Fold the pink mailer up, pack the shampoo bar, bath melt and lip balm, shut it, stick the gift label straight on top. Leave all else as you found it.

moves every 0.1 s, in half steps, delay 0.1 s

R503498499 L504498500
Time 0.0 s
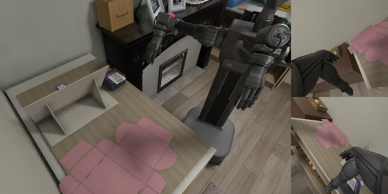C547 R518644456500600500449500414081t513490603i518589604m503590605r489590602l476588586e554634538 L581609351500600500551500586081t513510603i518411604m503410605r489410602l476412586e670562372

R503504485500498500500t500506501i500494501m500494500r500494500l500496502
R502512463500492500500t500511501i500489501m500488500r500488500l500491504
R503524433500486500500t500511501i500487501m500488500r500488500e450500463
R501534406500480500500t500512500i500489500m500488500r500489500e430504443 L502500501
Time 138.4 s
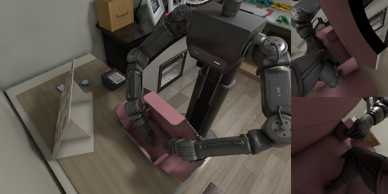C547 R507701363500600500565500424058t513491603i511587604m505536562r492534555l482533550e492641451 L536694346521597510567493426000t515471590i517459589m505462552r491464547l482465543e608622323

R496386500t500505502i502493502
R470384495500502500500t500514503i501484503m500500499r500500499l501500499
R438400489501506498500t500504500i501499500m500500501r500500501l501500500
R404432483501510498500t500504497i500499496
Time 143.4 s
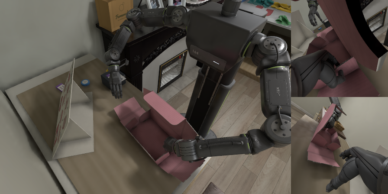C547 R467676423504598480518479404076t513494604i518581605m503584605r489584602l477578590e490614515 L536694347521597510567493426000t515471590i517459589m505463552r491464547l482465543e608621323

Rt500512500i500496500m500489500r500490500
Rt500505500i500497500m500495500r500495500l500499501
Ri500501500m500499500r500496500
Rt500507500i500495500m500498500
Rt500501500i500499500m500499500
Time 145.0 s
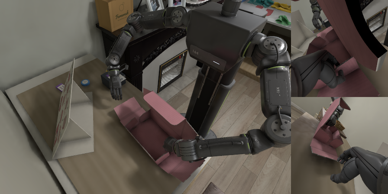C547 R466689423505597476518475405040t513513605i518566606m503565605r490565602l477567592e491622513 L536694346521597510567493426000t515471590i517459589m505463552r491464547l482465543e608621323

R527554470496500500500t500500499i500501500r500501500l500501500
R538516453496494500500t500496500i500503500m500504500r500505500l500505500
R540472442494482498500t500494500i500504500r500506500
R536442437493470496500m500505500l500504500
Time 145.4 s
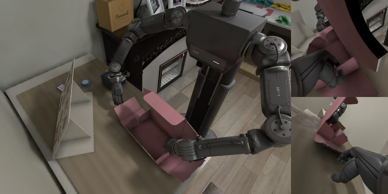C547 R470696419506596473519472406043t513512604i518568606m503567605r490567602l477569592e492628509 L536694347521597509567493426000t515471590i517459589m505463552r491464547l482465543e608621323

R534428429494462491500t500495500i500504500m500507500r500505500l500503500
R533426424496460488500m500506500
R538432420498458484500m500505500
R543444418502460482500t500497500i500503500m500505500r500503500l500501500e472516415
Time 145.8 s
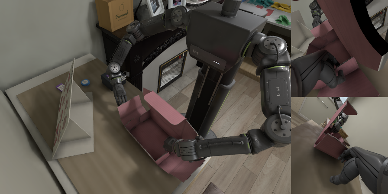C547 R475686409516595471535468412054t513507604i518572606m503574605r490573602l477573592e489630501 L536695346521597510567493426000t515471590i517459589m505463552r491464547l482465543e608621323

R552458417502466482500e477518414
R557472415500476481500t500497500i500503500m500505500r500503500l500504499
R558484421496488481500
R558494428492496483500
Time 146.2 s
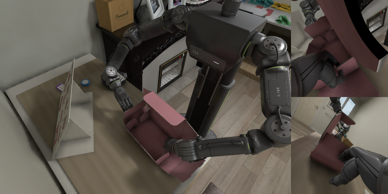C547 R483680396529592476546464419059t513504605i518575606m503577605r490576602l477576591e486633489 L536695346521597510567493426000t515471590i517459589m505463552r491464547l482465543e608621323

R553502437490504486500
R550510444488506490500t500501500m500501500r500499500l500499500
R544514450490506493500t500507500i500498500m500499500
R538518456497504498500t500514500i500494500m500498501r500497500l500497501
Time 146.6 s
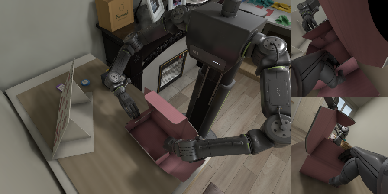C547 R491680387536589470542456420059t513504605i518575606m503575605r490576602l477577591e488638484 L536694346521597510567493426000t515471590i517459589m505463552r491464547l482465543e608621323

R531524460509496504500t501524497i499488499m500495500r500497500
R522528466521486509500t500498500i500499500m500500501r500497500
R514532475530478512500
R512538482535472513500t499490500m500503502
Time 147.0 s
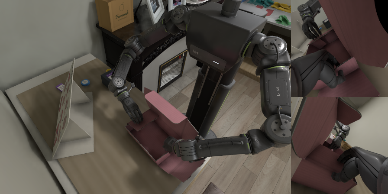C547 R494682382535590475545460420042t513513604i517568605m503568603r490573602l477574592e487638477 L536694347521597509567493426000t515471590i517459589m505463552r491464547l482465543e608621323

R510544488533470512500t500494500m500505503r500499500e488484426
R508546495528474511500t500502500m500501503r500496500l500496500
R508552503526482512500t501513500i500495500m500498503r500497500l500497500
R509556508526488512500t501525497i500489499m500496503r500494500l500495500
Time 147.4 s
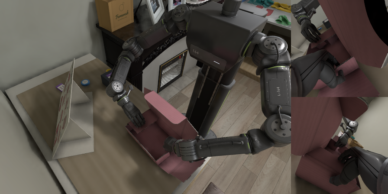C547 R495684380533594490557472423050t513507605i518571606m504568601r490572601l477572592e485635468 L536694346520597509567493427000t515471590i517459589m505463552r491464547l482465543e608621323

R511562512526494512500t502533492i499484498m500493503r500494501l500496500
R499502494500500500500 L498502496
Rt502531491i499484497m500490503r500491502l500497500
R499502494r500490501
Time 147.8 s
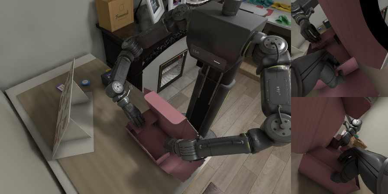C547 R495684380530595492559475424043t513513605i517567605m504569602r490572602l477567592e485635469 L536694346521597510567493426000t515471590i517459589m505463552r491464547l482465543e608622323

Rt502533490i500486497m499488500l500498500
Rt502532490i500487498m499486499r500490500l500495500 L504504498
Rt501526493i500492499m499489499
Rt501520496i500496500m500491500 Li503514490
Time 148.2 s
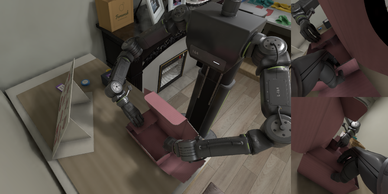C547 R494684379532594490559472424038t514513605i517559604m504568605r490568603l477563592e485635468 L535694346521597510567493426000t514471590i516459590m505463552r491464547l482465543e608621323

Rt500515497i499500500m500492499
Rt500511498i500502500m500494499
Rt499509499i500504501m499495500
Rt499507499i500504501
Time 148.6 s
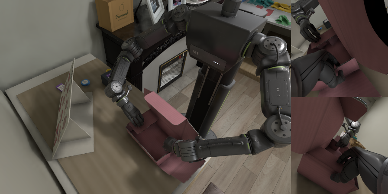C547 R494684379531594491559473424039t514512605i517560605m504567605r490567603l477561592e485635468 L535694346521597510567493426000t514471590i517459590m505463552r491464547l482465543e608621323

R502510501t499507499i500504500
Rt499506499m499497500
hold
Rt500506499i500502500r500495499l500502500 L503510499
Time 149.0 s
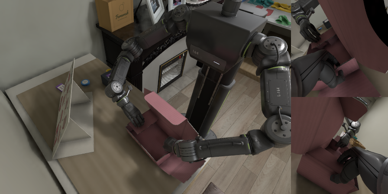C547 R495683379531595491559473424043t513510605i517564605m504566605r490566603l477561592e485635468 L536694346521597510567493426000t514471590i517459590m505463552r491464547l482465543e608621323

R499510502t499502500i500504500m500501500r500500499l500506500 L507518500
R497510501501500503500t499498500i500506500m500505500r500505499l500509500 L509520501
R494508498500500504500t499501500i500502500m500502500r500502500 L509520501500500500500
R493506496497500508500t500497500i500504500m499506501r500506500l500507500
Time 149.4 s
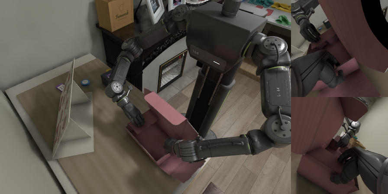C547 R495684379531595491559473424047t513509604i517569605m504568604r490568602l477568592e485635468 L536694346520597510568493427000t514471590i517459589m505463552r491464547l482465543e608621323

R493504493496498509500t499500500i500500501m499502502r500501500l500502500
R491504492492488512500t500495500i500505501m498507502r500506500l500505499
R487502491490476515500t500499500i500501500m499503501r500501500l500503499 Li503513492
R483502489488466518500t500494500i500505500m498508501r500505500l501504499
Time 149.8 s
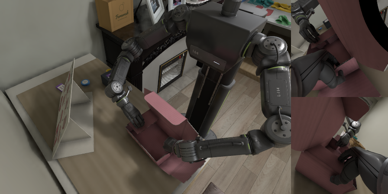C547 R493684378527596489563473427054t512507605i517572606m504574606r490573602l477574592e485635467 L536695346520597510568493427000t514471590i517459589m505463552r491464547l482465543e608622323

R482502488484462521500t500498500i500501500m499503500r500501500l500501500
R483500486481462521500t500493500i500507500m499508500r500506500l500505498
R483500486479462522500t500498500i500503500m500503499r500502500l500502499
R481500485476464523500t500494500i500507499m500505499r500506500l500505498
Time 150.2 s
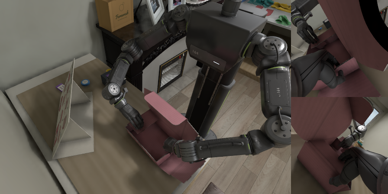C547 R490684376520597485578475443065t512502605i518577606m502581606r489577602l477578591e485635461 L536695346520597510568493427000t514471590i517459589m505463552r491464547l482465543e608622323

R481500485473466520500t500497500m501499500r500503500l500503499
R483500486471466519500t500494500i500507499m501502500r500506500l500506497e499488476
R484500487472466518500t500498500i500504500m501499500r500502500l500503499e496482476
R485500486471466515500t500496500i500505500m500503500r500504500l500504498e493478470
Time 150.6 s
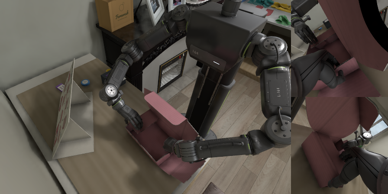C547 R487684374513596474590477462075t512496605i518585605m503583605r489582602l477581589e485633458 L536695346520597510568493427000t514471590i517459589m505463552r491464547l482465543e608621323

R488500482471464512500t500499500i500502500m500500499r500501500l499502499e495478463
R489502481476460508500t501500500i500499501m500501500e500476448
R493502481482458502500t500501500i500498501m500499500l500501499e507472433
R505504482488460497500t500504500i500493501m500497500r500497500l500499501e507462419
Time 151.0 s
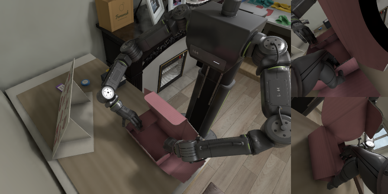C547 R485684371514592463596479484078t512495605i518589604m503584605r489584602l476583588e485630451 L536695346520597510568493427000t514471590i517459589m505463552r491464547l482465543e608621323

R508502484493466493500i500494501m500496500r500496500l500501500e506444413
R504500491497478493500t500504499i500494500m500495500r500496500l500496502e502444430
R499498494499490494500t500499500i500494500r500497500l500498501
R500498500500502496500t500499500i500494500m500496500r500496500l500497501
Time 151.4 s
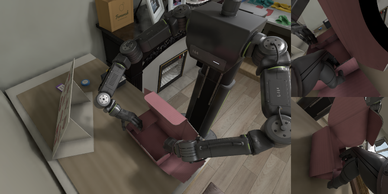C547 R486685369524589462597475502071t513498604i518583605m503579605r489580602l477582589e486622441 L536695346520597510568493427000t514471590i517459589m505463552r491464547l482465543e608621323

R504500505500506493500t500502500i500498500m500499500r500496500l500497501
R507500507501510491500t501517500i500493501m500497500r500496500l500495502
R509502508501514491500t501529499i500487502m500494500r500497500
R510502507500514493500t502534496i500483501m500492500
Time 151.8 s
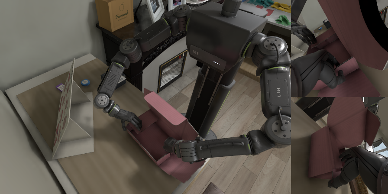C547 R487685369526589462596471499060t513505605i517579605m503576605r489575602l476578591e485622442 L536695346520597510568493427000t514471590i517459589m505463552r491464547l482465543e608621323

R510502507499514494500
R508502505500510496500t502517495i500485498m500489499r500495500l500495500
Rt502509498i500488498m500488499r500490500l500490500
Rt501503499i500492498r500485500l500485500
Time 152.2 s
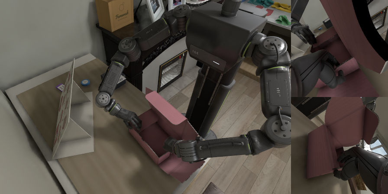C547 R487685370526588460594468492024t512528602i517563606m503565605r490572602l477573592e483623446 L536695346520597510568493427000t514471590i517459589m505463552r491464547l482465543e608621323

Rt501500500i500496499m500495500r500486500l500487500
Rt501498501i500499500
Rt501498501r500495500l500495500
Rt501497501
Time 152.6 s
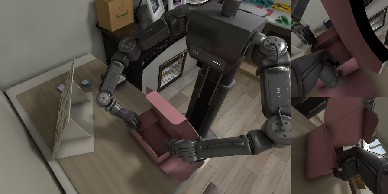C547 R488685370527588460594468492021t512525603i517559605m503558604r490556602l476558592e483623447 L536695346520597510568493427000t514471590i517459589m505463552r491464547l482465543e608621323

R503500502499500502500t501496501i501502501m500502501r500501500l500501501
R507502504500500504500t500490501i501508501m500508501r500509500l500509502
R507502507t500484501i501513501m500514501r500513500l500515501
R508502510500500507500t500484500i500512500m500513500r500516500l500515499
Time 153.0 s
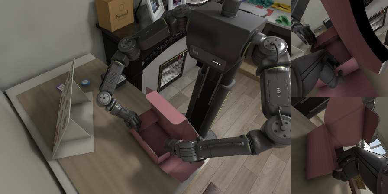C547 R488685370525588460595469492037t512516605i517566606m503565605r489563603l476566594e483623448 L536695346520597510568493427000t514471590i517459589m505463552r491464547l482465543e608621323

R508502510500500507500t501486499i500510499l501509498
R508502510500500507500t501491499i500506499l501505499
R507502507501500506500t501496500
Rt500501500i500499500m500501500
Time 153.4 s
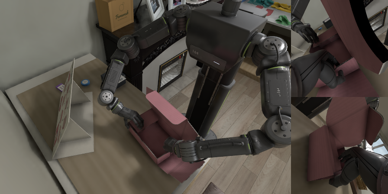C547 R489686372522589460596472492060t512502604i517576605m503573605r489574602l477575592e482622451 L536695346520597510568493427000t514471590i517459589m505463552r491464547l482465543e608621323

R503500502
Rt501503500
Rt501503501i501498500
hold
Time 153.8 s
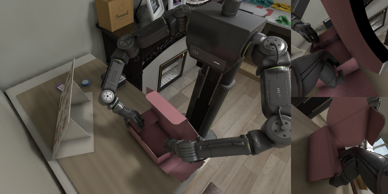C547 R490686372522589460596473492058t512504604i517575605m503574605r489574602l477574592e481622451 L536695346520597510568493427000t514471590i517459589m505463552r491464547l482465543e608621323

hold
R502500501t501502500i500498500
R502500501499498502500t501502500i500498501
R503500502497498505500
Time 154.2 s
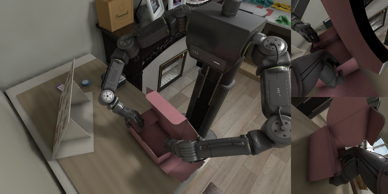C547 R490686372522589460596473492057t512505605i518574605m503574605r489574602l477574592e481622451 L536695346520597510568493427000t514471590i517459589m505463552r491464547l482465543e608621323

R505500503495496511500i500498501
R505502503497496519500
R505506503500494529500i501498500e487474508
R506508502504494534500
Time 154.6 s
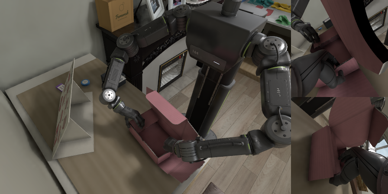C547 R490686372515590459598481494056t513505605i517573606m503574605r489574602l477575592e480621453 L536695346520597510568493427000t514471590i517459589m505463552r491464547l482465543e608621323

R506508502505494537500
R506508502507494538500i501500499
R506510502506494539500
R506510502507490538500t501501500
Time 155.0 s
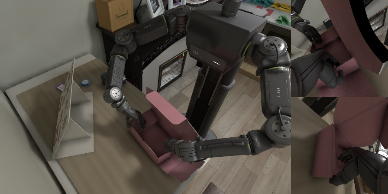C547 R490687373498593462600500497056t513505605i518573605m503574605r489574602l477575592e478615453 L536695346520597510568493427000t514471590i517459589m505463552r491464547l482465543e608622323

R505512503508488536500
R503510502508488529500i500501500
R503508502506490523500
R502506501505494515500
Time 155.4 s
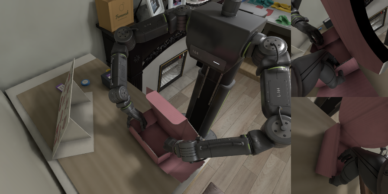C547 R490689373485593465598517503057t513505604i517573605m503574605r489574602l477575592e478612451 L536695346520597510568493427000t514471590i517459588m505463552r491464547l482465543e608622323

Ri501501501
hold
Rt500502500
hold
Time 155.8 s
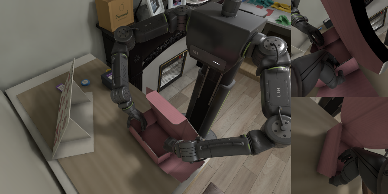C547 R490689373482592466598521505057t513504604i518574606m503574605r489574602l477575592e478611450 L536695346520597510568493427000t514471590i517459588m505463552r491464547l482465543e608622323

hold
R502502501500504500500t500501500i501502500m500502500r500502500l500503499
R500502500502508497500t500498500i501504500m500503500r500504500l500504499
R497502501506512494500t500496500i501506500m500504500r500505500l500505498
R494502501510514492500t500497500m500502500r500502500l500502499e504498491
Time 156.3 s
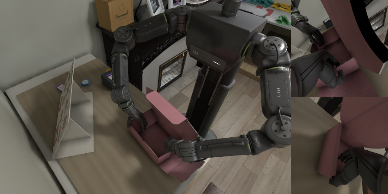C547 R490689373482593467598519502062t513502604i518577606m503577605r489577603l477577591e478611450 L536695346520597510568493427000t514471590i517459589m505463552r491464547l482465543e608622323

R492502502511516490500t500495500i501506499m500504500r500503500l499504498
R490502501511518490500t500496500
R491502503514524490500t501494500i501505499m500504500r500504500l499505498
R493502507516532489500i501504500l499505498
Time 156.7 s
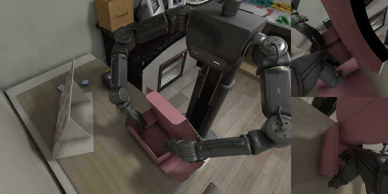C547 R488690374485595475599514494073t512497604i518583605m503580605r489580603l477579590e478611449 L536695346520597510568493427000t514471590i517459589m505463552r491464547l482465543e608621323

R496502509520538487500t500498500i500503500m500502500
R500504512521542485500t500501500r500501500
R503504514521542485500i500499500
R505504515520544484500e497496508
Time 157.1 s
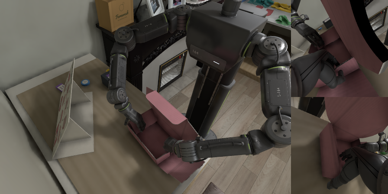C547 R488690376488599488596509474076t513496604i518586605m503582605r489582603l476582589e478611449 L536695346520597510568493427000t514471590i517459589m505463552r491464547l482465543e608621323

R508504517518544483500t500501500i501498500
R508504517516544482500i501498501
R511506519516544482500i501497501
R514506519515542481500
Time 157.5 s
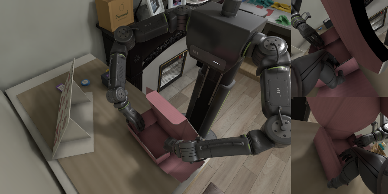C547 R490691379497600500587503451074t513497604i518584605m503582605r489582603l476583589e478611452 L536695346520597510568493427000t514471590i517459589m505463552r491464547l482465543e608621323

R516506520516542479500i500497500
R516506520514542478500i500497500
R515504517510538480500e495502523
R512504515508530484500t500502500m500497500r500499500l501498501
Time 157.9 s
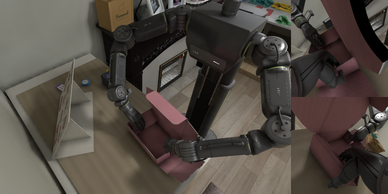C547 R492692382507600506576499435073t513497604i517583605m503583605r489582603l476583589e477612455 L536695346520597510568493427000t514471590i517459588m505463552r491464547l482465543e608621323

R511504509503522488500t500507501i500496501m500498500r500494500l501495502
R509502504502514489500t500509501i500495501
R508504503501510491500t500508501i500494501m500497500r500495500
R509502501498508492500t500506500r500500499l500498501
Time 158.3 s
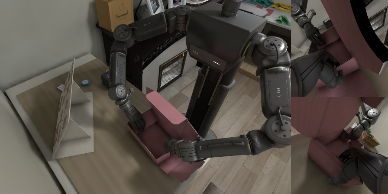C547 R494692383514599507569495427063t513504605i517580606m503581605r489578603l477578591e476612458 L536695346520597510568493427000t514471590i517459588m505463552r491464547l482465543e608622323

R509502501498508492500i500496500m500497500r501500500
R509502501498508492500t500503500i500496500r500499500l500498501
R509502501498508492500t500503500i500495500m500497500l500497501
R509504501498508492500t500503500i501495500m500496500r500499500l500497501
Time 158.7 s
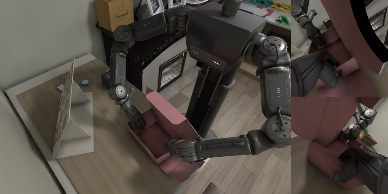C547 R495692383519598505565492425056t513509605i517576606m503578605r489577602l477576592e477614459 L536695346520597510568493427000t514471590i517459588m505463552r491464547l482465543e608622323

R509504501498508492500t500503499l500497500
R509504501498508492500t500503499i500495500m500496500r500499500l500497500
R509502501498508492500t500504499i500495500m500496500l500496500
R509504501500508493500t500504500i500494500m501495500l500496500
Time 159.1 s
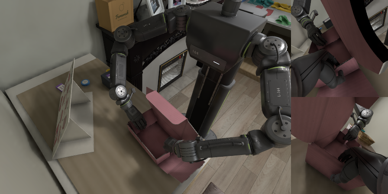C547 R496693383523597503561488422048t513513604i517572605m503574605r489576602l477571592e477615461 L536695346520597510568493427000t514471590i517459588m505463552r491464547l482465543e608622323

R509508504502506497500t500504500i500494500m501495500l500496500
R507514507506504502500t500505500m500495500
R506520509508502505500t501506500i500496500r500499500l500498500
R505522508510500507500t501506499i500496500m500497500l500498500
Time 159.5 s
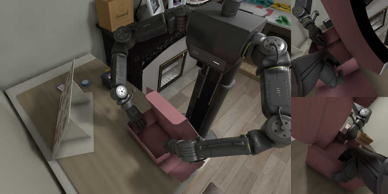C547 R497694384524597504559489420043t513514605i517569605m503571605r489576602l477567592e477616461 L536695346520597510568493427000t514471590i517459588m505463552r491464547l482465543e608622323

R503524509510500507500m500497500l500498500
R502526511508500505500i500496500
R501526513508500505500m500496500r500499500l500501500
R501526513508500505500i500495500
